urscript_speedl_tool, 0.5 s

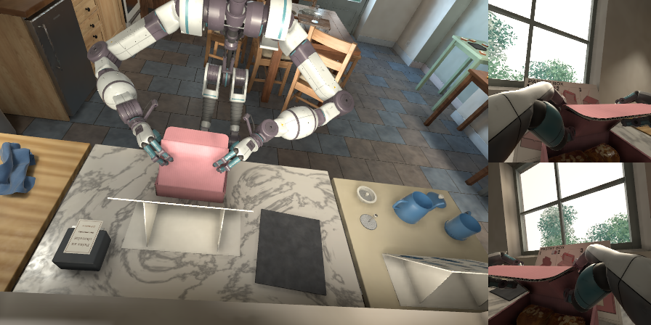R -167 751 639, 73 60 -32, 1 -48 -88, 10, tips 22 46 151, 30 76 154, 6 78 153. L 27 749 634, -74 61 -28, 6 48 87, 11, tips 20 -45 151, 30 -76 153, 6 -77 153. Base. Camera 917, 13 75 65, 99 -17 0

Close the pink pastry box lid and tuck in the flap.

speedl(in_tool([-0.023, -0.045, 0.018, -0.07, -0.01, -0.23]), a=5) # right
rq_move(214) # right
set_thumb([-0.001, -0.024, 0.001]) # right
set_index([-0.002, 0.021, -0.001]) # right
set_middle([0.000, 0.020, 0.001]) # right
speedl(in_tool([-0.025, 0.046, 0.014, 0.06, -0.01, 0.21]), a=5) # left
rq_move(203) # left
set_thumb([0.001, 0.024, 0.002]) # left
set_index([-0.001, -0.020, 0.000]) # left
set_middle([0.000, -0.022, 0.001]) # left
set_base([0.000, 0.000, 0.000])
